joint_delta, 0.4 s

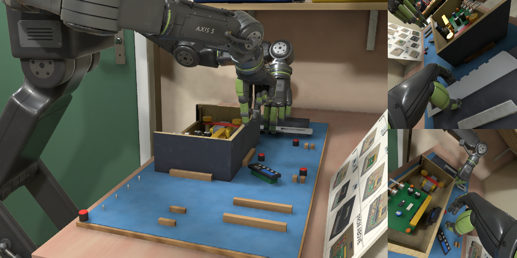R joints 82 46 -95 91 107 -48 -40, 502 -139 136, 0 0 -100, 26 96 0, 24, tips 15 28 124, 24 66 126, 7 66 125, -10 40 66, -21 39 60. L joints 51 12 -31 49 63 -89 -82, 559 125 36, 1 7 -100, 11 99 7, 41, tips 14 -10 124, 23 -66 125, 6 -66 125, -10 -41 58, -21 -40 53. Torso joints 444. Base. Camera 532 -1081 390, -16 94 -29, 99 16 -1

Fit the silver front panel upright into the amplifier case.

R500501500501499500501501t500500500i500500500m500500500r500500500l500500500 L501505503518504488512478t502475497i499513497m500511497r499499498l500500499 B500500500
